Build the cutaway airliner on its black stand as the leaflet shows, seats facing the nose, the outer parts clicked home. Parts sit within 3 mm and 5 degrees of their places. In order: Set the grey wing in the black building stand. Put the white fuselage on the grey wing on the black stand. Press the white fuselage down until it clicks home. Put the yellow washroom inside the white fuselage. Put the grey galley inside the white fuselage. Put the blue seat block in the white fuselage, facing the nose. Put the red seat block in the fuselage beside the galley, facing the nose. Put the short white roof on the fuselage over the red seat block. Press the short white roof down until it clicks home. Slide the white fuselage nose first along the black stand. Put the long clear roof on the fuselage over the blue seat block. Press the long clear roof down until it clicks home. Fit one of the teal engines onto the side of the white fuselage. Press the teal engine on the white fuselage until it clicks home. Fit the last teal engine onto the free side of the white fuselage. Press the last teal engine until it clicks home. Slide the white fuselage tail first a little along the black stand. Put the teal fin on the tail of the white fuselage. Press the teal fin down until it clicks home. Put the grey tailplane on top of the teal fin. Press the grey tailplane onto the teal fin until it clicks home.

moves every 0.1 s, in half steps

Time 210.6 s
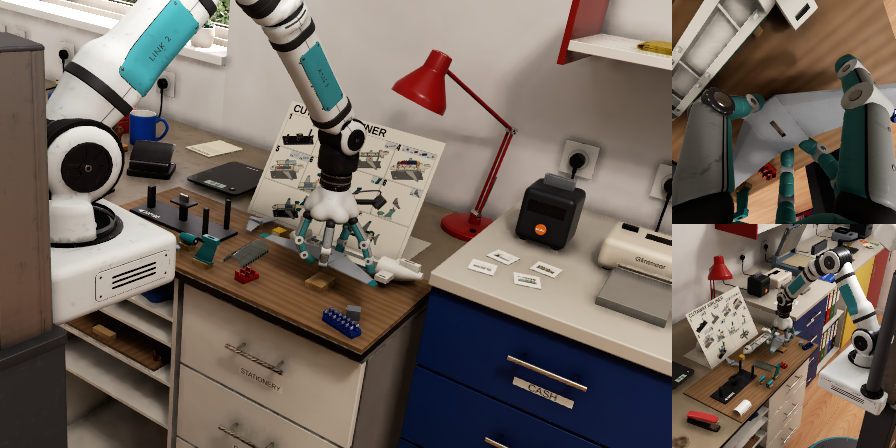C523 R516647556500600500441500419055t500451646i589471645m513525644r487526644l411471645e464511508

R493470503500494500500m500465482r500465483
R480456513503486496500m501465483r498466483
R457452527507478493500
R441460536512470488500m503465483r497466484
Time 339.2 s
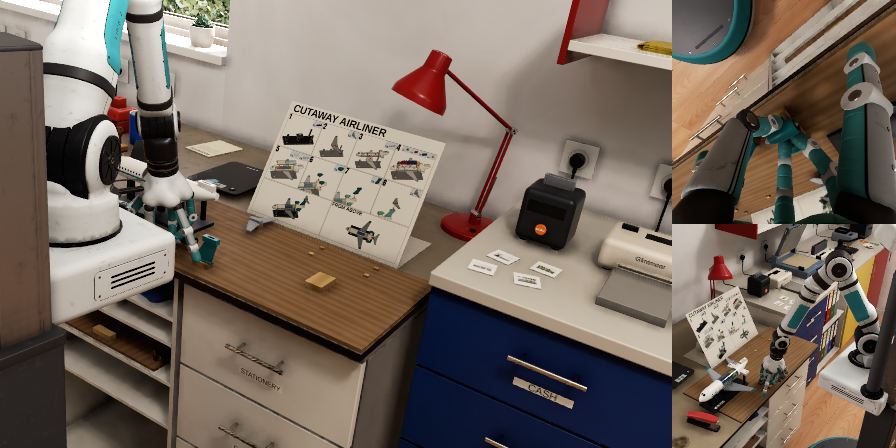C523 R436652572509598515552483584017t500483646i600467640m509514646r491514646l400467639e426502513

R500464498i497501502r508483489l506502504
R501464496i496501503l507502504
R501468496
R500478498i498501501
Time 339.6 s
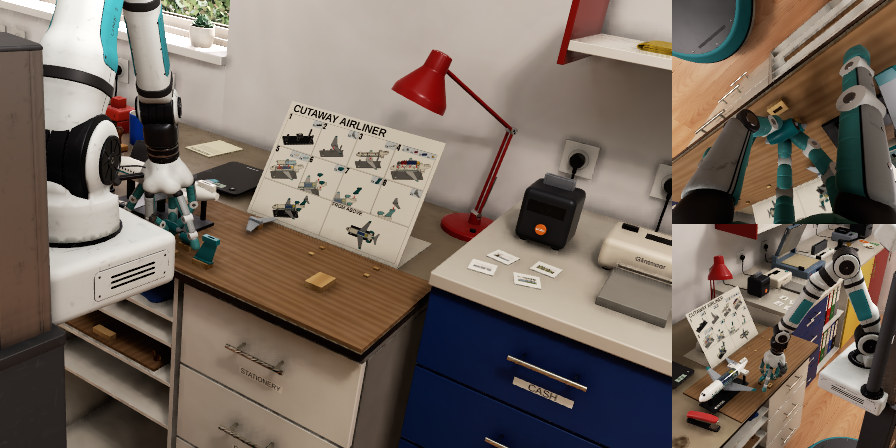C523 R436645572509598515552482584017t500483646i597468642m509514646r491514646l407469643e425499507

Ri502500499m493485491l503501501
hold
R500498498l503501501
hold
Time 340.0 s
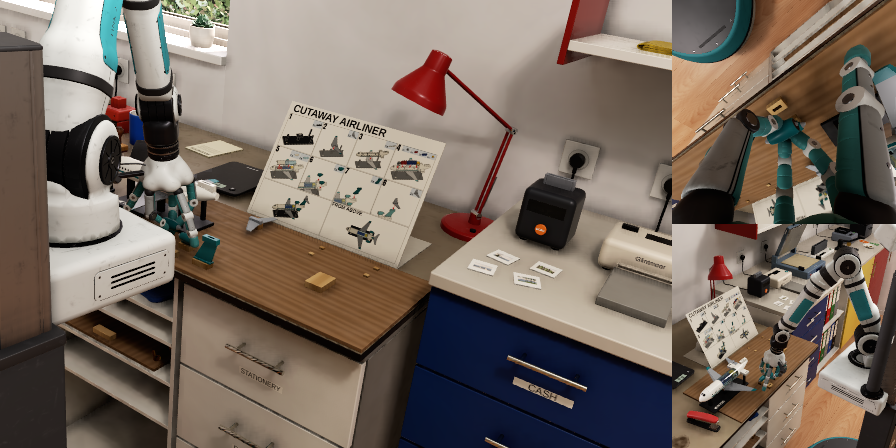C523 R436645572509598515552482584017t500483646i599468641m509514646r491514646l410470644e425499506

R501490504r507482489
R499476518
R496464536502500500500
R495456552504502501500
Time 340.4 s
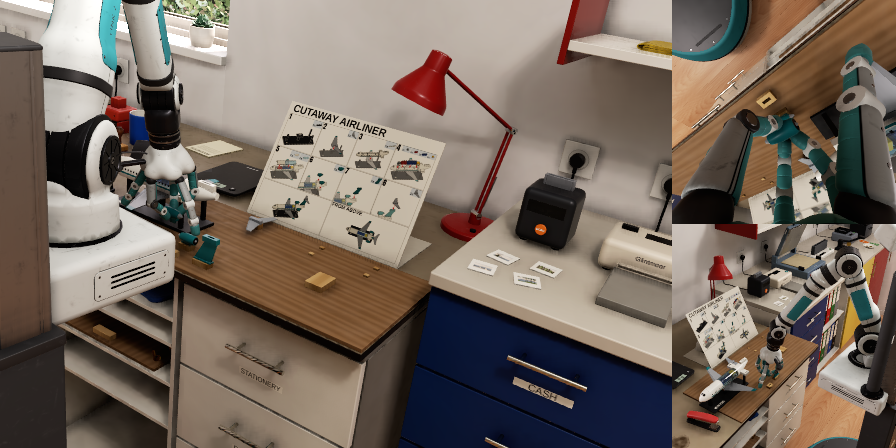C523 R436639578509598516552482583017t500483646i599468641m509514646r491514646l410471645e425498505

R495452566504502501500
R493450576502502500500
R491460576500502500500
R493476566498502500500
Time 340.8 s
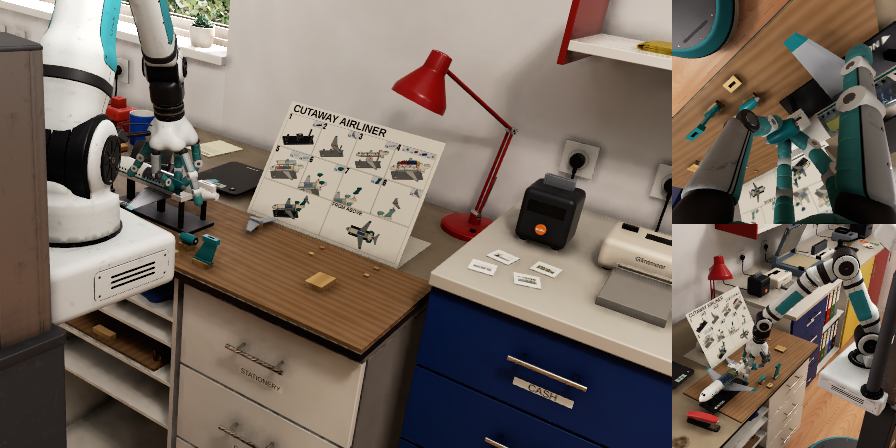C523 R434630594509598516554481582017t500483646i599468641m509514646r491514646l410471645e424499508

R496494546498502500500
R498510524
R499514506500500500500m494484491r506481489
hold
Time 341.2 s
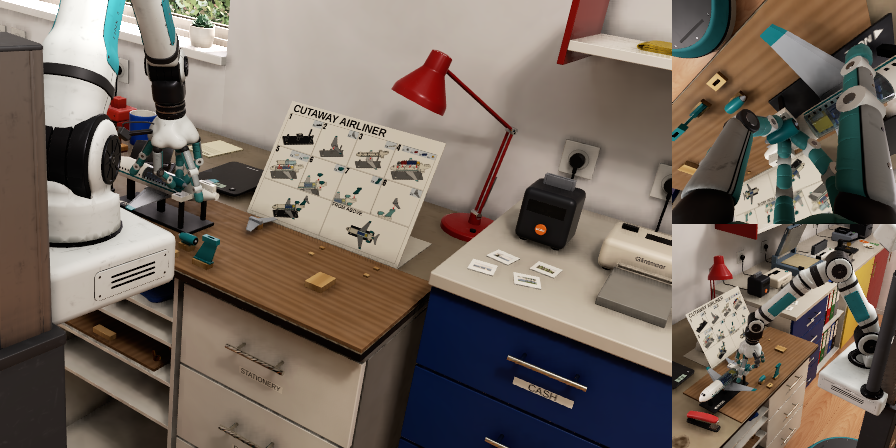C523 R434632599509598515554483582017t500483646i599468641m509514646r491513646l410471645e424502514

hold
hold
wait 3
R502500502500500498500
R501502504498498498500
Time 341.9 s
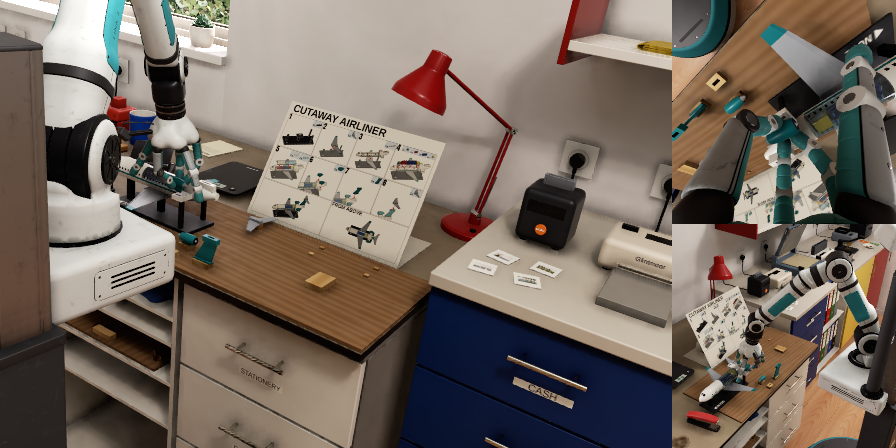C523 R434632599510598515554482582017t500483646i599468641m509514646r491513646l410471645e424503514

R500506502
R500508498m495484491r506481489
R500506498
R500502498
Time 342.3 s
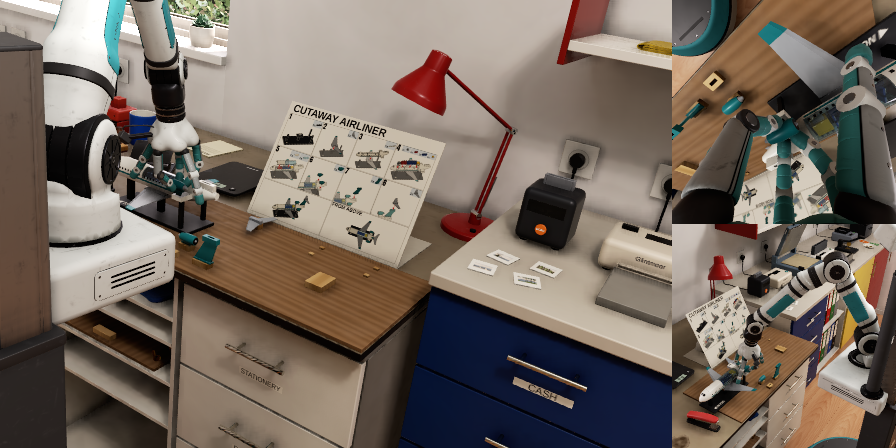C523 R434634600510598514553483583017t500483646i599468641m509514646r491513646l410471645e424504516

R502500500
R502500500
R501500496
R497500493
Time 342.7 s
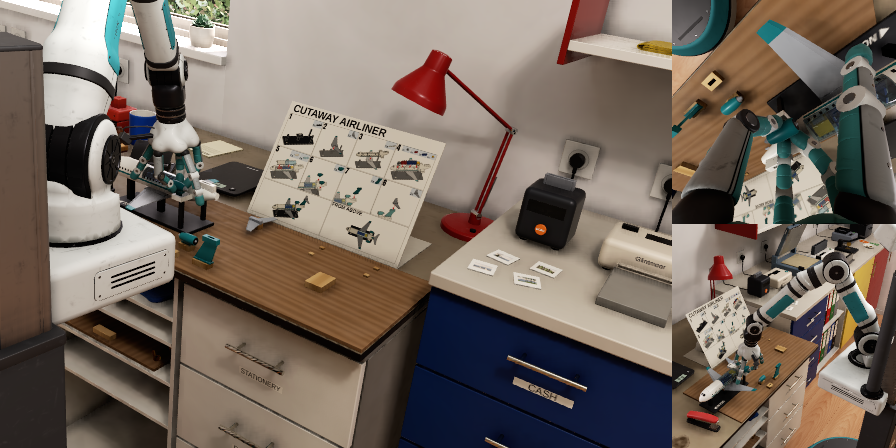C523 R434635600510598514553483583017t500483646i599468641m509514646r491513646l410471645e424504516

R499502496t500522486m496484492r505481489
R500502498
R500504498
R500504498
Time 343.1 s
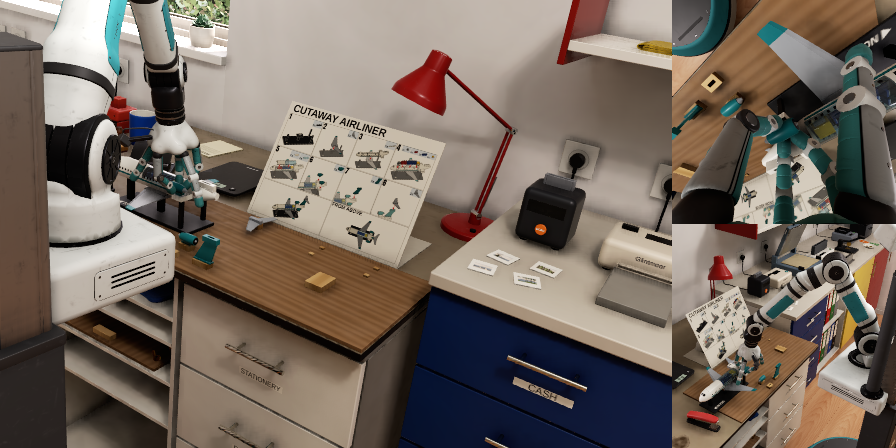C523 R434636600510598514553482583017t500483646i599468641m509514646r491513646l410471645e424504517

hold
hold
Rt500517490m496489494r504485492
Rt500506497m499496498r501495498
